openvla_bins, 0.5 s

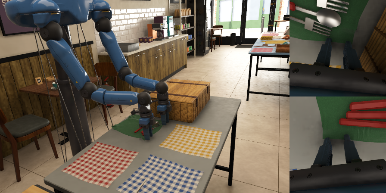R 22 222 1247, 12 94 32, 42 -34 84, 29. L 130 159 1394, 12 94 32, 50 -34 80, 29. Base. Camera 1451, -7 -94 -34

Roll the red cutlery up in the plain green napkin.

131 126 133 128 127 128 19 125 130 123 128 128 128 48 128 128 128
